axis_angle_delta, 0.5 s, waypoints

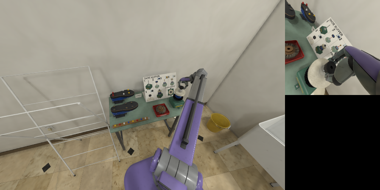R 609 -476 261, 0 0 -100, 92 40 0, 35, tips 16 19 122, 25 68 123, 7 69 123, -8 29 64, -17 31 57. Base. Camera 33 142 881, 67 -23 -70, -33 -95 0

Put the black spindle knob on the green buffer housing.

position: 0.2 0.1 -1.5; gripper: 2.0; thumb: 0.1 1.1 -0.2; index: -0.1 -0.6 -0.1; middle: 0.0 -0.7 -0.2; ring: 0.0 0.0 -0.1; little: 0.1 0.0 0.1
base: 0.0 0.0 0.0
